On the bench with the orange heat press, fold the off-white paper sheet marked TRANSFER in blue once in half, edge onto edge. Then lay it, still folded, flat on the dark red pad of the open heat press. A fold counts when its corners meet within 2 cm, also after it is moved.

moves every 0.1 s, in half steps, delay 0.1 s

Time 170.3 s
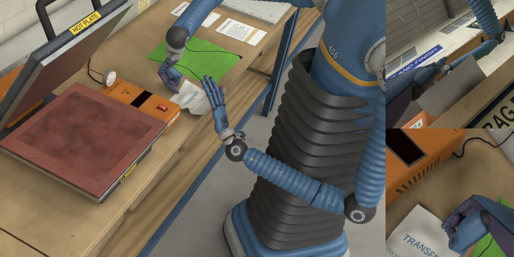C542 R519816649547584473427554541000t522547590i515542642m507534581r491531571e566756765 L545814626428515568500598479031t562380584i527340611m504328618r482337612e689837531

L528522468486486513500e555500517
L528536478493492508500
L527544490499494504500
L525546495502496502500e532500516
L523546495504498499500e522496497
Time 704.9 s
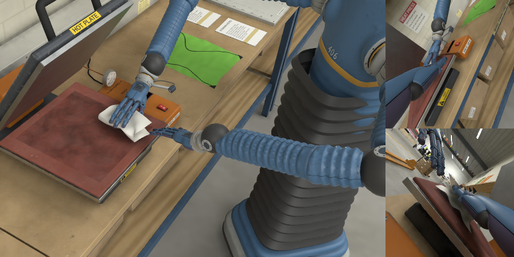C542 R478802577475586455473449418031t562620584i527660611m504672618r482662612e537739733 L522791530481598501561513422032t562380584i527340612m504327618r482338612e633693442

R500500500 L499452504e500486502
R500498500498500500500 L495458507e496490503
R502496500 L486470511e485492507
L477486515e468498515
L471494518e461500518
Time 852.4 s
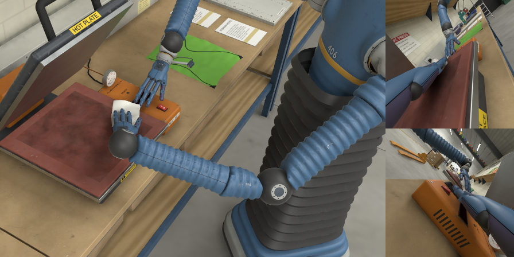C542 R497812625484594471468467411031t562620584i527661611m504672617r481663612e552714762 L476805554495595530510530405032t562380584i527340611m504327616r482338613e596787506

R495496485 Lr500498497
R497492486
R498490490 Lm500507508
R499488494 Li501500500r500498496
R501486496 Lr500498496
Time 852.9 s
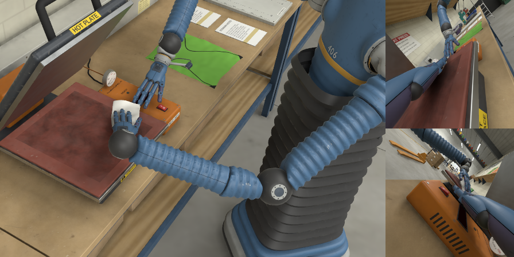C542 R495811622484594471468467411031t562620584i527661611m504672617r481663612e550713760 L476805554495595530510530405032t562380584i527340611m504327617r482338614e596787506

R501484496 Lr500498495
R501486496 Lr500495492
R499486494 Lr499495492
R499488494 Lm500508508r500500501
R499486494 Lr500503505
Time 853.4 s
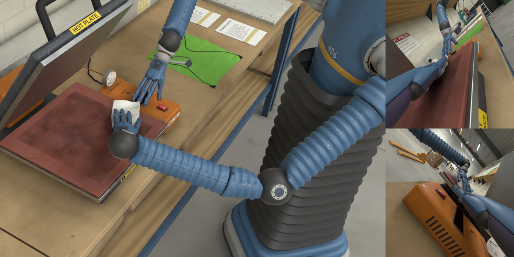C542 R495808621484594471468467411031t562620584i527661611m504672618r481663612e550711759 L476805554495595530510530405032t562380584i527340611m504327617r481333606e596787506

R499486494
R497486495 Lm499508509
R495488495 Lr500501501
R495488497
R496488499
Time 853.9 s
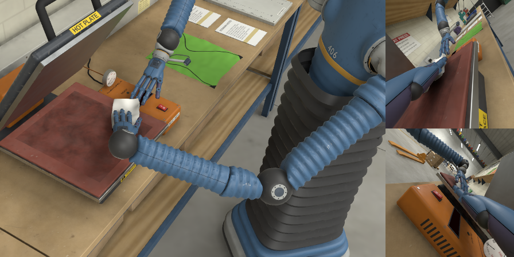C542 R493805620484594471468467411031t562620584i527661611m505672618r481663612e549707758 L476805554495595530510531405032t562380584i527340611m504327617r482337612e596787506

R494488499
R493490497
R493490497
R493490497
R493490497
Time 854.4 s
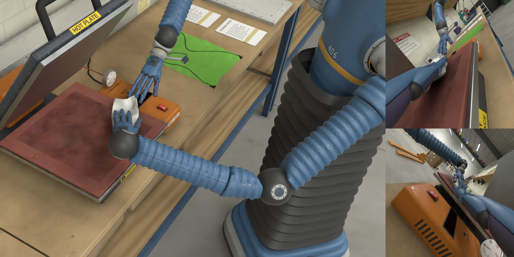C542 R491803620484594471468467411031t562620584i527661611m505672618r481663612e547703756 L476804554495595530510531405032t562380584i527339611m504327617r482337612e596787506

R493490497m499500499 Li499500500m500509509
R493490497
R493492497m498501499
R493490495 Li500501501m501508508
R493490495 Li500501502
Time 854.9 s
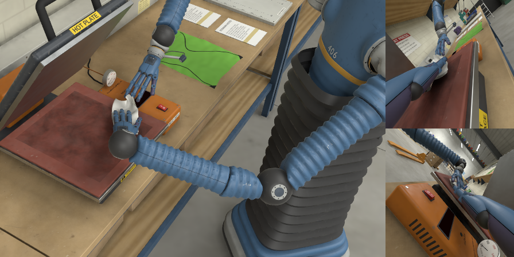C542 R488802620484594471469467411031t562620584i527661611m505672617r481663612e546700755 L476804554495595530510531405032t562380584i527338610m503328618r482337612e596787506

R493492497
R495494497m498501499
Lm502508508
Li500502503
Lm503507508
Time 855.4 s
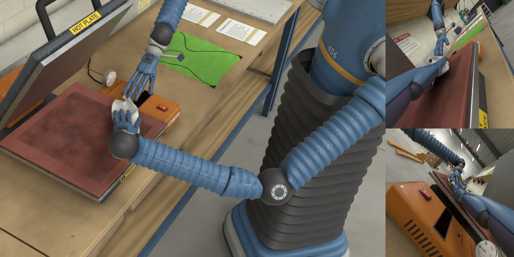C542 R487801620484594471469467411031t562620584i527661611m504672618r481663612e545697753 L476804554495595531511531406032t562380584i527338610m503328618r482337612e596787506

hold
Li500500499
Li500500499
Rm498501498 Li500501500m503507507
Li500503502
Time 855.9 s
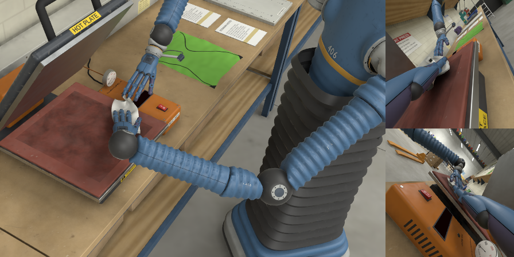C542 R487801620484594471469467411031t562620584i527661611m504672618r481663612e545697753 L476804554495595531511531406032t562380584i527338610m504328618r482337612e596787506

R504496499 Li500503503m503507507
Rm499501499
hold
hold
Lm503507507
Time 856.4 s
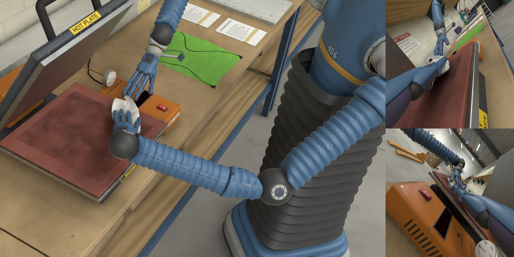C542 R487801620484594471469467411032t562620584i527661611m503673616r481663612e545697753 L476804554495595531511531406031t562380584i527340611m504328618r482337612e596787506

Rm501500500 Li500501501
Lm504507507
R508500498m501500501 Li500500501
R512502499 Lm504506507
R515504501m500499501
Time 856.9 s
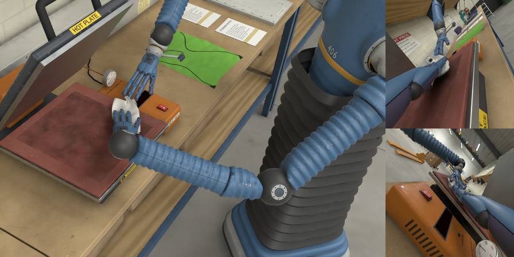C542 R488801620484594471468467411032t562620584i527661611m504674617r481663612e546699754 L476804554495595530511531405031t562380584i527340612m505328618r482337612e596787506

R515504501m500500499 Li500500499
R516506501m500500499
R516506499m500499500 Li500499499m502507507r499501501
R514506499
R512506499m501499502 Lm501507507r500502502
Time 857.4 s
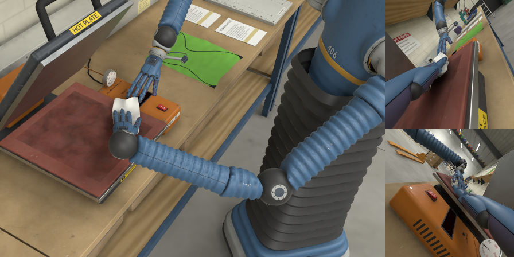C542 R491803620484594471468467411031t562620584i527661611m503673616r481663612e548704757 L476804554495595530511531405032t562380584i527339611m506328617r481337612e596787506

R514506499502500500500 Lm500507507
R514506497
R514508497m502497503 Lm499506507
R514510499
R513510501m501496504 Lm499506507r500500501
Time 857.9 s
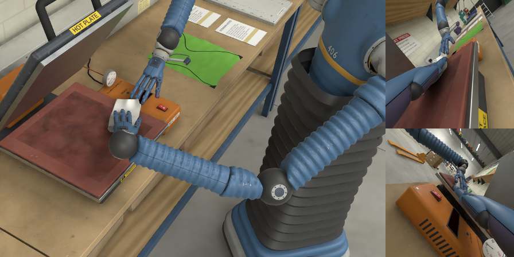C542 R494806621484594471468467411031t562620584i527661611m505673617r481663612e549709759 L476804554495595530510531405032t562380584i527339611m505328618r482338613e596787506

R508510500 Lm499506507
R506510501m499500501
R507508503m499501499 Lr500501500
R507508505 Lm499507507r500500499
R508508507m500501499
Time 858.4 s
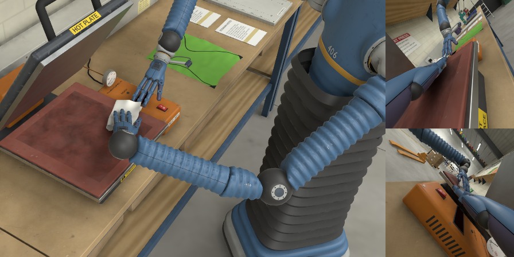C542 R495809622484594471468468411031t562620584i527661611m504671618r481663612e550711760 L476805554495595530510531405032t562380584i527339611m505327617r481338612e596787506

R508508509m500501499 Lm499507507
R508506509
R511502512
R512498518 Lm499507508
R512494520
